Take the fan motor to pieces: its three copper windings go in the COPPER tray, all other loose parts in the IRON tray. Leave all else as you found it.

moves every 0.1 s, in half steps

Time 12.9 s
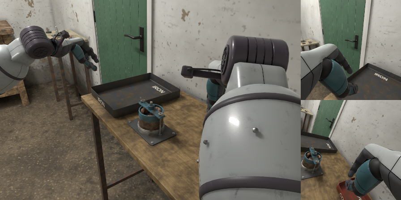C528 R541573382502596529518471594004t522539652i524573653m508554592e512573240 L443581481558578523500528404015t522468653i523419654m509446593e312603418

R522512496481490469500t500504500i500499500m500499500 L562508455502532524500t500498500i500499500m500500499e518468574
R520514497481490469500t502521494i503479493m500499496 L559510454500532524500t499505501i498491501m500500501e530472570
R520508497480490467500t500499501i499503501m500500501 L561506453500532524500e542474568
R520514497481488469500t499491503i498513504m500501502 L561510451500532524500i499495501
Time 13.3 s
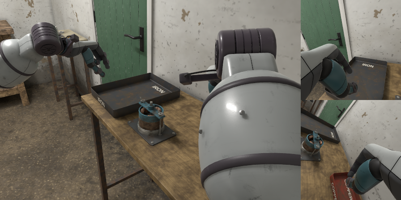C528 R546576381522596517506482598000t522544651i525571653m509554592e516569242 L455584471547588513475527407018t521469653i523416654m509445593e318597432

R520512497483488468500 L561506451502532524500
R518514497481490469500i499505501 L561510449500534524500
R516514497481490469500t500498500 L560510447500534524500
R516510497483490470500 L561508449500532524500
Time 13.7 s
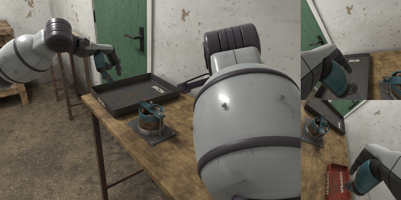C528 R551578380542590507495495600010t521537653i523579655m509555593e519566245 L466586461532595505451521416019t521469653i522414655m509445593e330594442

R517512495486492476500 L561510449502532524500
R512508496492496487500 L560510447502532524500
L560510445500532524500e582476543
R500500500 L558510446500530524500e584472541
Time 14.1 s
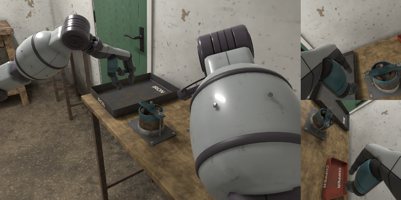C528 R553580379550587503493500600010t521536653i523579655m509555593e520565245 L478589450515599501431512429019t521469653i522414655m509445593e347592449

L554510448500530524500
L551510451500528522500
L544508458501524518500
L526504475502514510500
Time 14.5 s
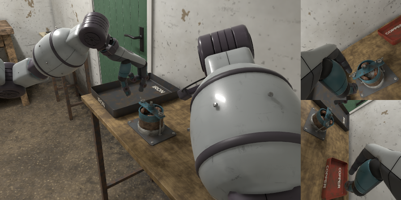C528 R553580380549587503493500600010t521536653i523579655m509555593e520565245 L487591441500600501418501443019t521469653i522414655m509445593e364589453

hold
hold
L498500500
L498504500
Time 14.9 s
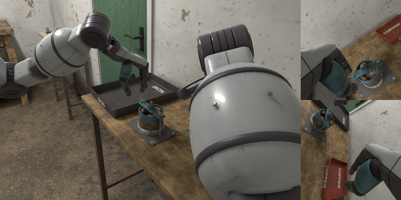C528 R553579380549587503493500600010t521536653i523579655m509555593e520565245 L487591440500600501418501443019t521469653i522414655m509445593e366589453

L494524503
L489546506
R500500500 L485558509
L487552508
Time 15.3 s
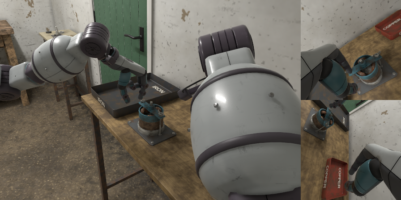C528 R553580380549587503493500600010t521536653i523579655m509555593e520565245 L485600442500600501418500443019t521469653i522414655m509445593e361590452

L511532502
L534512496
L542500509
L534502531
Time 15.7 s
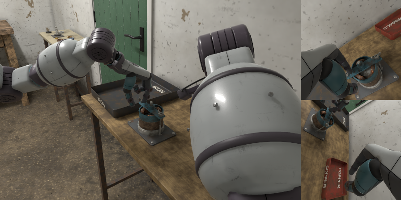C528 R553579379549587503493500600010t521536653i523579655m509555593e520565245 L490603443500600501418500443017t521469653i523417654m509445593e363592450

L512502547
L486500549i499496500e475482520
L463500533
L451498512i499497500
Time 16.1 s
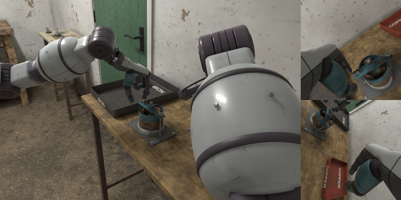C528 R553580380549587503493500600010t521536653i523579655m509555593e520565245 L487603450500600500418500443020t521469653i522412655m509445593e360589453

L455498485
L468498465i500502500
L494500452i500504500
L517500455i500505500
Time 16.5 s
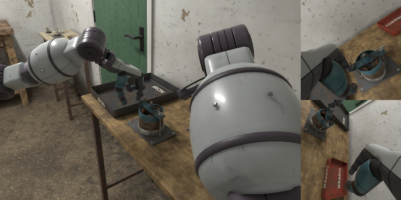C528 R553579380549587503493500600010t521536653i523579655m509555593e520565245 L482603444501600501418501443021t521469653i522411655m509445593e355590452

L538500471i501506500
L547500490
L543500515
L531500538
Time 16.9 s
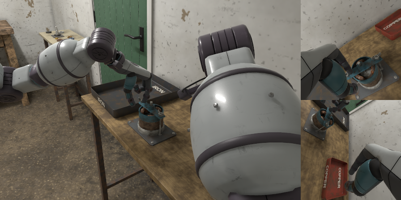C528 R553579379549587503493500600010t521536653i523579655m509555593e520565245 L490603443500600501418500443016t521469653i523420655m509445593e363592450

L506500548i499496500
L483500545i499495500
L461500531i499495500e452484516
L451500508i499497500
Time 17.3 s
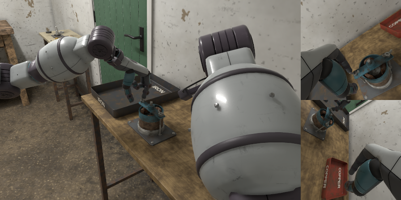C528 R554580380549587503493500600010t521536653i523579655m509555593e520565245 L487603450500600501418500443020t521469653i523413655m509445593e360589453

L456500481
L471502462
L500498453i500503500
L523498456
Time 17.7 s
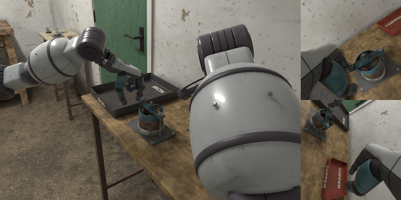C528 R553579380549587503493500600010t521536653i523579655m509555593e520565245 L483603443501600501418501443020t521469653i522412655m509445593e355590452

L540500475i500504500
L548500496
L542500521
L527500542
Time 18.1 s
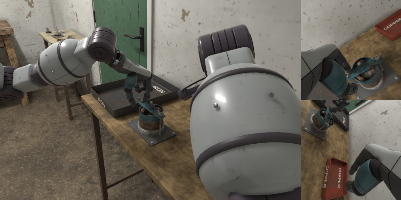C528 R553579379549587503493500600010t521536653i523579655m509555593e520565245 L491603444500600501418500443017t521469653i523419654m509445593e364592450

L500500549i499496500
L477500544i499495500
L458500525500500500500i499495500e450486516
L450500502
